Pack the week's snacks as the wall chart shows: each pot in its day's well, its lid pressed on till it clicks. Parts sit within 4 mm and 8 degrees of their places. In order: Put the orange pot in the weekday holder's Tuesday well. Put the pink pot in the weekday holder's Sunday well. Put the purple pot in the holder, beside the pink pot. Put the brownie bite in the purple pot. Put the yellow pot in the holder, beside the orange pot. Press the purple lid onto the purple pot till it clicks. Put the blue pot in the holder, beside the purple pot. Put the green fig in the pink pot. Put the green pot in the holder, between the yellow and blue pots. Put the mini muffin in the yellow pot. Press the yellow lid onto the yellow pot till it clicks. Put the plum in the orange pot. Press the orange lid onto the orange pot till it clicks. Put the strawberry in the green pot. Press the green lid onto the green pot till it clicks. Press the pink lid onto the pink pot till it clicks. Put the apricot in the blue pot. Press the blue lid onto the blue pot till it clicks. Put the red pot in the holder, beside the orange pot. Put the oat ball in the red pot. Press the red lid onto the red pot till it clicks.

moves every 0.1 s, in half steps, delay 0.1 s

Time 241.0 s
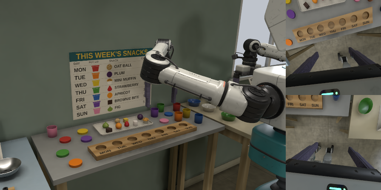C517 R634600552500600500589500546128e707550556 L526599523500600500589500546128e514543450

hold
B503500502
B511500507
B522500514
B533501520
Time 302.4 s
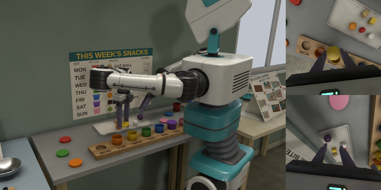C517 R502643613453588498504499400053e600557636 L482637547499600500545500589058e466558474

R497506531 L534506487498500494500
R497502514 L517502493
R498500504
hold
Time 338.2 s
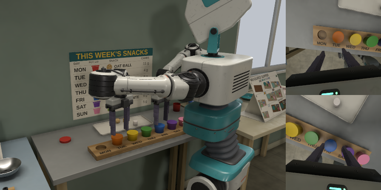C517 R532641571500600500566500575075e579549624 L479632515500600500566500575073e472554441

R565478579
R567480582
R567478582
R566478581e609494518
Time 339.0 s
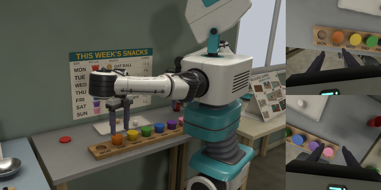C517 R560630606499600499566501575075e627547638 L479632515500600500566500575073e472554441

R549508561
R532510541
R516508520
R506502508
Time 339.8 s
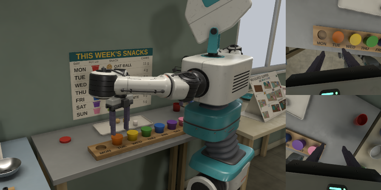C517 R571632620500600500566500575075e644552636 L479632516500600500566500575073e472554441

B498500485
B498500469
R503502501 L501500502 B497500454
B496500442
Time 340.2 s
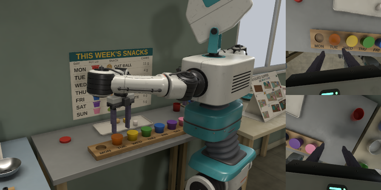C517 R579631621500600500571500571075e650552633 L480632522500600500571500570073e470554447

L501500502 B496500435
R502498499 B495501433
B495501435
B496500441
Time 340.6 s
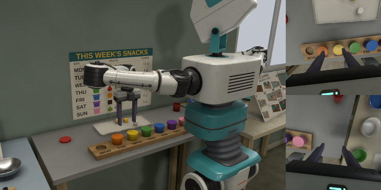C517 R604632620500600500583500555075e675552618 L487632543500600500584500555073e461554471

B497500451
B498500464
B499500480
R497500499 L499500498
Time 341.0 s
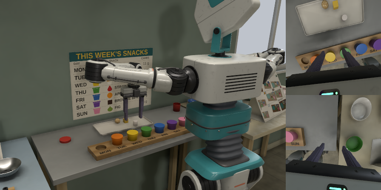C517 R620632616500600500590500543075e692552603 L493632557500600500590500543073e458554490

L499500498
R498500501
hold
hold
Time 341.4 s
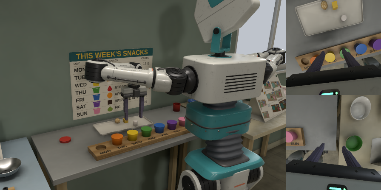C517 R620632617500600500590500543075e693552602 L493632557500600500590500543073e458554491

L507500510499496498500
L516502523498490497500
L528504541496482498500
L540504555493474497500
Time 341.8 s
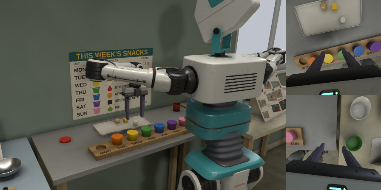C517 R620632616500600500590500543075e693552602 L496632560501600499588500548073e458554495

L545504564491468494500
L547504567491466494500
L547504570493464493500e529494582
L547504567494464492500
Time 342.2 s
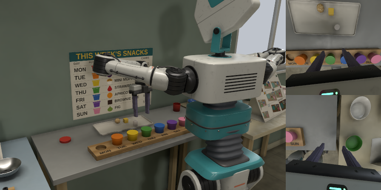C517 R620632617500600500590500543075e693552602 L506633575506600492574501568073e462552514

L545504564494466492500
L542504563494466492500
L542504563496464491500
L542504563498464489500
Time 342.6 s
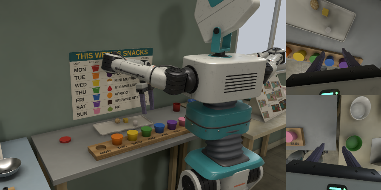C517 R620632617500600500590500543075e692552602 L515634589515598490552501585073e469553530

L541504561498464489500
L542502559498464489500
L542504559498466489500e529510536
L540504560498466489500e531510535
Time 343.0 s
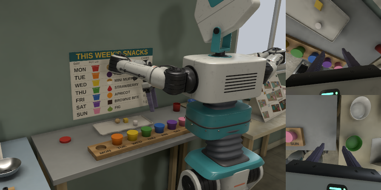C517 R620632617500600500590500543075e692552602 L524635603525597493527500596073e475556540

L540504560499464488500e528512531
L540504560502464489500e525514527
L540502560502464489500e523510520
L542504559502464489500
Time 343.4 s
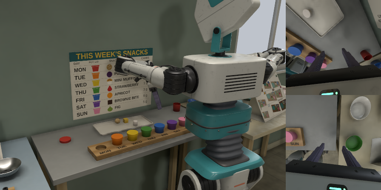C517 R620632617500600500590500543075e692552602 L533636616534594500500500600073e482559547

L540502560502464489500
L542504559502464489500
L541504561505466489500
L542504563505466489500
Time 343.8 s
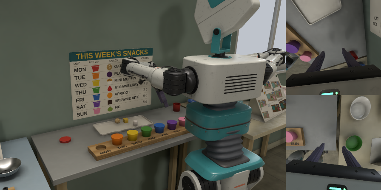C517 R620631617500600500590500543075e693553602 L542636630541591511473501596073e488562552

L542504563505464489500
L542504563506464491500
L545506564508464490500
L546506565509464492500
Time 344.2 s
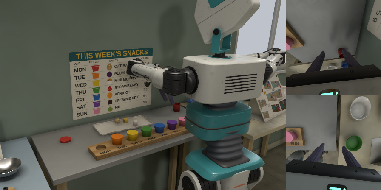C517 R620632617500600500590500543075e693553602 L552637644542587525448501585073e495564557

L546508568509464492500
L547508570509464492500
L545512566508468494500
L540512560508472494500
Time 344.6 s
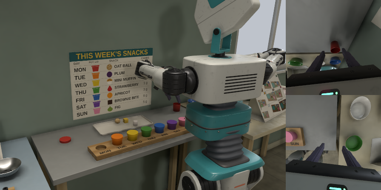C517 R620632617500600500590500543075e693553602 L562639659539582541427501568073e506567563

L530510545507478496500
L517506529506486498500
L507504514503494501500
hold
